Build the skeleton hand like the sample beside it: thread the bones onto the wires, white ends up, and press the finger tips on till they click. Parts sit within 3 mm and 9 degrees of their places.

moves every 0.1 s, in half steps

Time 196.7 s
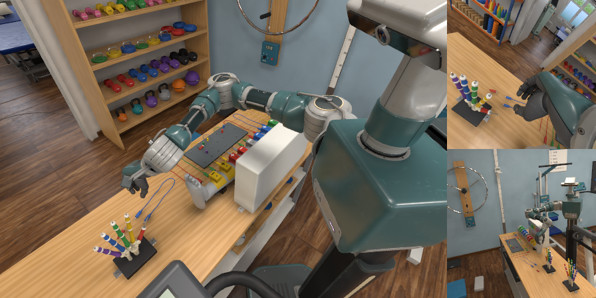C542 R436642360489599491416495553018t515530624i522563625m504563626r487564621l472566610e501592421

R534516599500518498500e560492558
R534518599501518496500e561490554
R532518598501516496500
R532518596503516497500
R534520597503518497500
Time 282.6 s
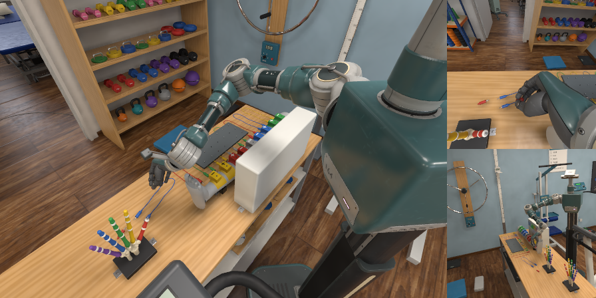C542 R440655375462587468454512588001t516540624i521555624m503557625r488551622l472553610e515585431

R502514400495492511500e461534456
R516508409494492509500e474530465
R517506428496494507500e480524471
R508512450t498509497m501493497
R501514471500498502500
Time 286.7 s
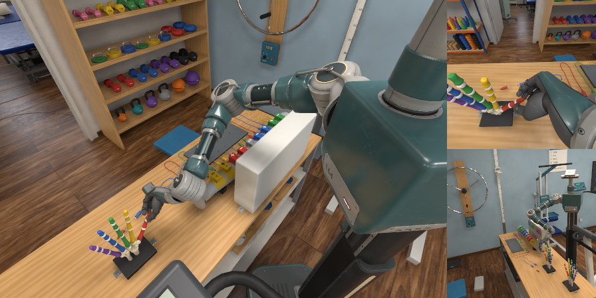C542 R439664351456582463448511585016t515532624i521562626m504563625r488563622l473565610e506596417

R509486506t500498500i500502499m500501500r500502500l500501500
R515474514t500497500i500503499m500503500r500503500l500503500
R519468517i500503500
R517472514
R511482507e505486514
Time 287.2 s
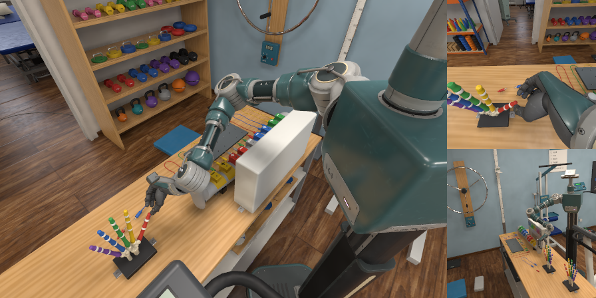C542 R442658355456582463448511585022t515529624i521566625m504566625r488566622l473568610e509593421

Re499490506
hold
hold
hold
Rt515504500i500510501m499505502r500501500
Rt538522493i502537497m499522505r499512502l498504500
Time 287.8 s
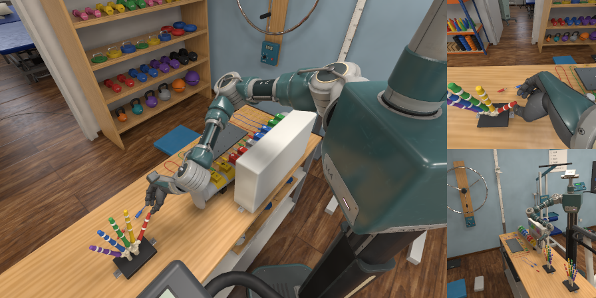C542 R442657354456582463448511585023t518529624i521567626m504567626r488566622l473568610e508592422

R502500499t549541478i504561485m499554499r497542499l495515499
Rt536555462i504560476m501576479r496559490l490537490
Rt504557456i503541475m501562473r496558478l490543482
Rt492538469i502518485l493534481
Rt493516486i501504497m500506495l498515489
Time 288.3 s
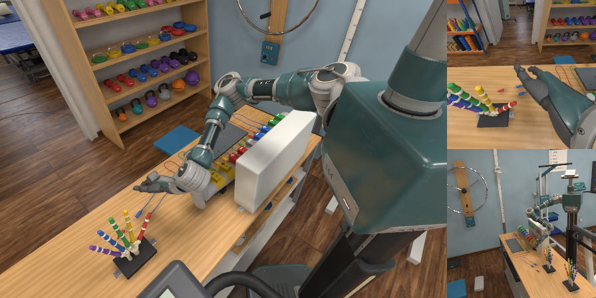C542 R442657355456582463448511585032t563598578i526640601m504650606r483635606l461613594e508592422

Rt498500500i497492508m500490508r500506495l499508493
Rt498485510i491462525m499454522r500485509l500496503
Rt488472514i491430526m500411503r504433515l505460515
Rt476460508i495421514m502409465r507404483l514426497
Rt466457498i498448502m503442453r506424455l516430467
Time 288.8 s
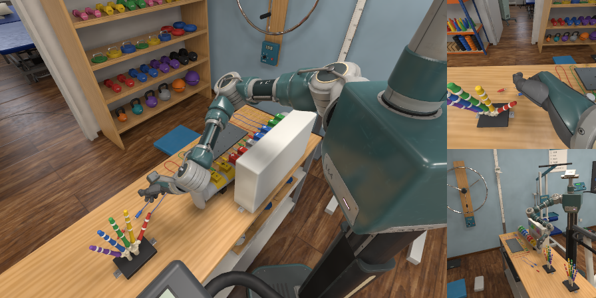C542 R442657355456582463448511585000t553582588i517590628m503580622r485596619l465595603e508592422

Rt475469493i500476497r504466450l505460459
Rt484483493l504490474
Rt494494496i500497499m500499494l504500493
Rt497498498i501495498m500500495l502501496
R502500499503502505500
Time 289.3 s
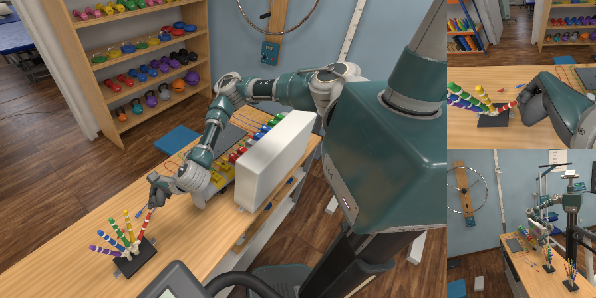C542 R442657355456582463448511585000t522545581i517550625m506544576r490540566l478538562e508592422

R503502497506504510500i501496499
R503506495505506512500i500497499l500500499
R503506497507506512500e503524488
R503506497507506512500i500501500
R503506497509506513500e506530485
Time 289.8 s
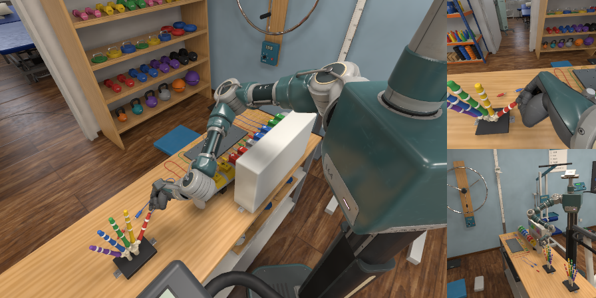C542 R442659354448579469451502587000t521545580i518546623m506544575r490540566l478539560e508597419

R503506497509506513500
R505506495507506512500e508530485
R503504495507504512500
R503504497506504510500e509524490
R502502499504504507500
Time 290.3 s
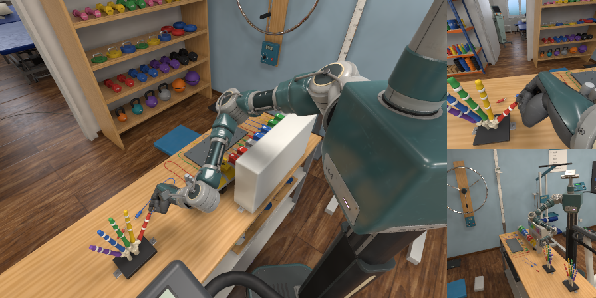C542 R442660354437575477456490589000t521545580i518548624m506544575r490540566l478539560e510604415

R502500499501502502500
R502498499
hold
hold
hold
R499506494
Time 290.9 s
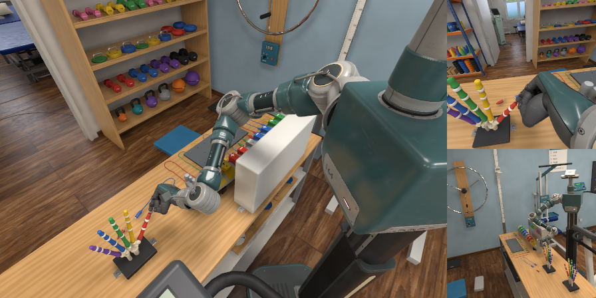C542 R442660354436574478457489590000t521545580i518548624m506544575r490540566l478539560e510605414

R496512491e506516491
R493516488e509522488
R493516488i499503501e507522487
R494520484500498500500e505522487
R490526481i500499500e506524483
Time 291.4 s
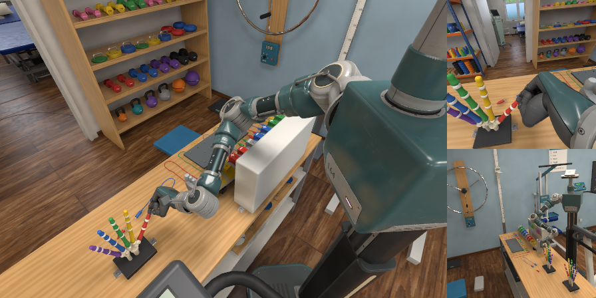C542 R441662353435573479458488590000t521545580i517549624m506544575r490540566l478539560e512610412

R487532478e505524481
R486538474e503524478
R482544471i499502501e500522475
R481550467i499502501
R481550467i500501501
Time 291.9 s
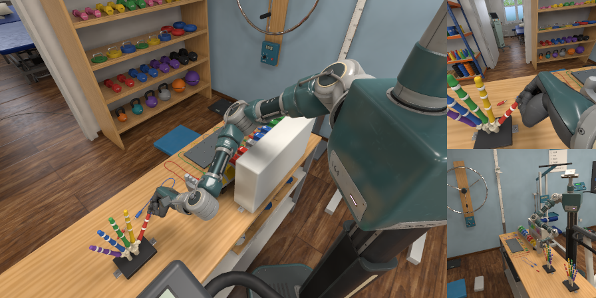C542 R440663354433572480459487590000t521545580i517546624m506544575r490540566l478539560e513613410

R491506496500500498500 B500500500
R489506495i500501500
hold
hold
Ri499502500
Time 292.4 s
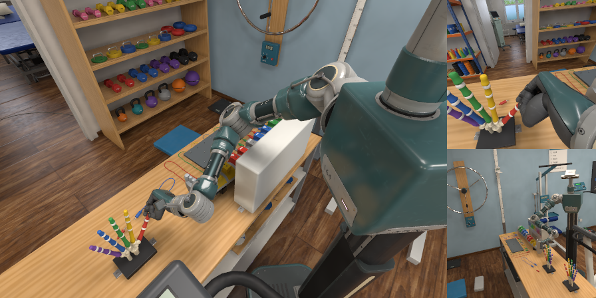C542 R438664352434573480459487590000t521545580i517549624m506544575r490540566l478539560e513613410

Ri499503501
R511488507i500498499
R513474513i501494498
R514460518502498500500
R518454519504496501500i500499500e506470534
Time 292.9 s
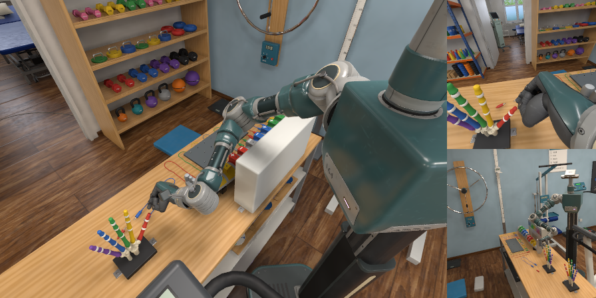C542 R441658356434573480458487590000t521545580i518546623m506544575r490540566l478539560e515611414

R514452512511490498500i500502501e501464531
R504456499517482496500e494466523
R498458491520474495500
R497454489522472493500
R498452489524472494500
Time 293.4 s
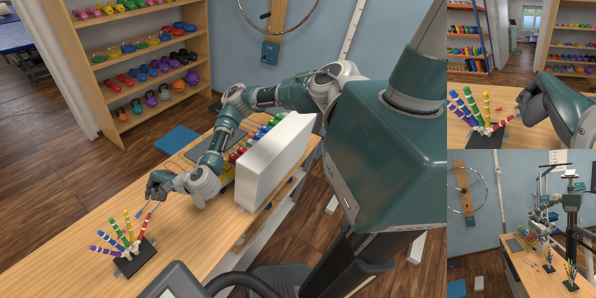C542 R442647356440578481443476579000t521545580i518548624m506544575r490540566l478539560e514602421

R499452485526472494500
R499452487526472494500
R499454487524470494500e491456518
R491460479522470495500
R480470471524472495500
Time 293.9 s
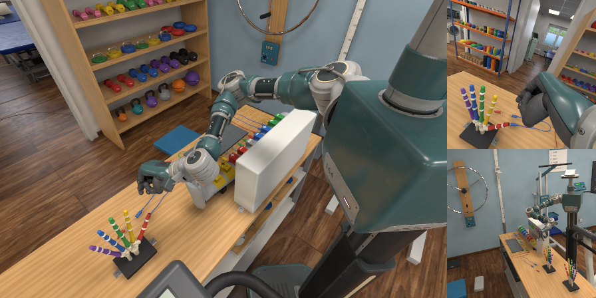C542 R440635352450586485422464551000t521545580i518548624m506544575r490540566l478539560e511592424

R471482460522474493500
R464492454520476495500
R469508459515482497500
R482522473509490498500
R493520486504496499500
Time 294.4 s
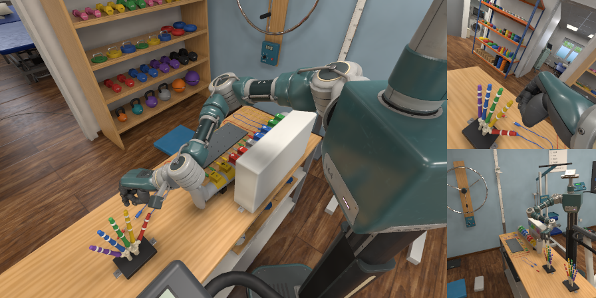C542 R433637344456589490414461532000t521545580i518548624m506544575r490540566l478539560e504591418

hold
hold
hold
hold
R496504493
R490506489500498500500
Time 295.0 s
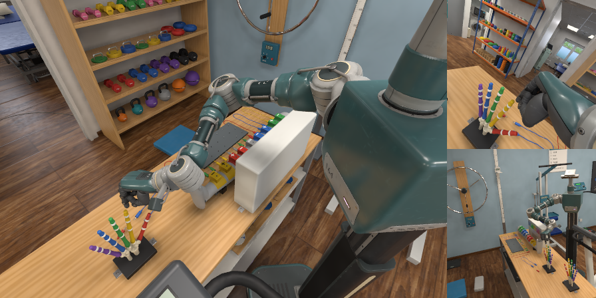C542 R432637343456589490414461532000t521545580i518548624m506544575r490540566l478539560e504592416

hold
R499500496500500500500
hold
hold
R501504496e496494499
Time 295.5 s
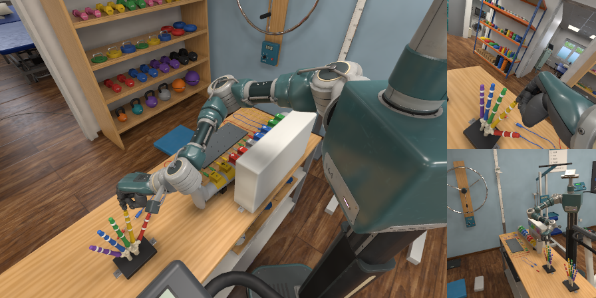C542 R431638342456589490413461532000t521545580i518548624m506544575r490540566l478539560e503592416

R501510496
R501514494
R501518496i499503501
R501522496500500498500
R501526496
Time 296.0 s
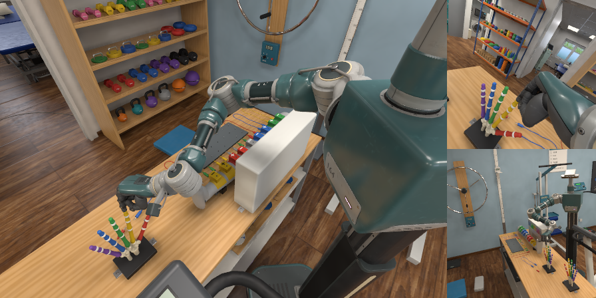C542 R431640342455589489414461532000t521545580i517550625m506544575r490540566l478539560e502592415

R501526496
Ri500501500
R500524498
Ri500499500
Ri501495499
